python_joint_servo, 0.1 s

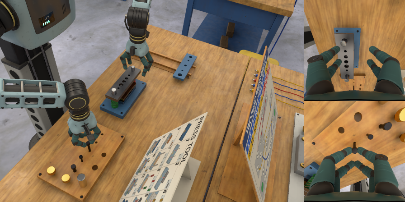R joints 104 64 -121 112 -91 71 -11, 434 -285 73, 0 0 -100, -55 -84 0, 9, tips 19 -11 131, 19 13 131, -19 7 128, -19 -6 128. L joints 101 27 -103 100 -82 80 72, 448 56 146, 0 0 -100, 100 1 0, 66, tips 19 41 131, 19 -41 131, -19 -41 131, -19 41 131. Torso joints 745. Camera 791 -629 803, -24 62 -74, 90 43 7
right.servo_j([1.816, 1.120, -2.104, 1.953, -1.589, 1.240, -0.185])
right.gripper.move(0.009)
right.move_thumb(0.019, -0.011, 0.131)
right.move_index(0.019, 0.013, 0.131)
right.move_middle(-0.019, 0.007, 0.128)
right.move_ring(-0.019, -0.006, 0.128)
left.servo_j([1.765, 0.463, -1.804, 1.749, -1.427, 1.394, 1.260])
left.gripper.move(0.066)
left.move_thumb(0.019, 0.041, 0.131)
left.move_index(0.019, -0.041, 0.131)
left.move_middle(-0.019, -0.041, 0.131)
left.move_ring(-0.019, 0.041, 0.131)
torso.move(0.745)

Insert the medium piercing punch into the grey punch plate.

right.servo_j([1.873, 1.077, -2.045, 2.021, -1.533, 1.321, -0.092])
right.gripper.move(0.000)
right.move_thumb(0.019, -0.003, 0.127)
right.move_index(0.019, -0.001, 0.125)
right.move_middle(-0.019, 0.001, 0.125)
right.move_ring(-0.019, 0.000, 0.126)
left.servo_j([1.755, 0.597, -1.823, 1.698, -1.441, 1.406, 1.078])
left.move_index(0.019, -0.042, 0.131)
left.move_middle(-0.019, -0.042, 0.131)
